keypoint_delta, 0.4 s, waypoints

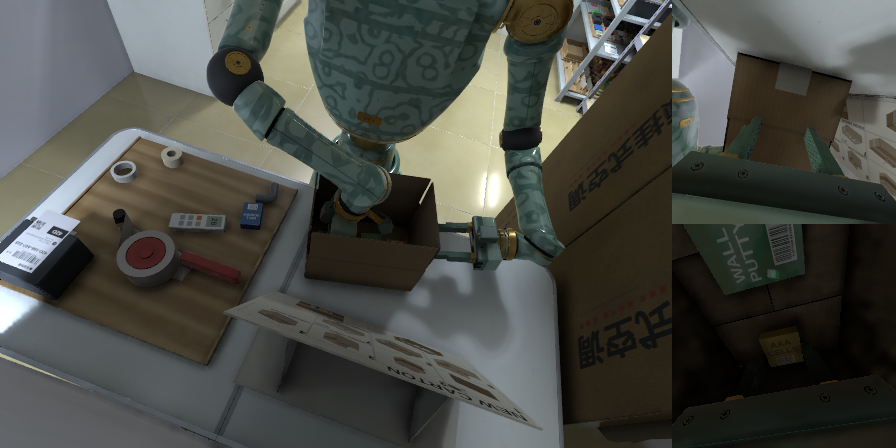R 60 684 426, -27 96 2, -8 0 -100, 47. L 303 632 404, -97 21 11, -11 1 -99, 60. Base. Camera 723, 10 82 56, 99 -12 0

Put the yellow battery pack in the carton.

R498507500501501495502501504 L499500498500499504502499504 B500500500
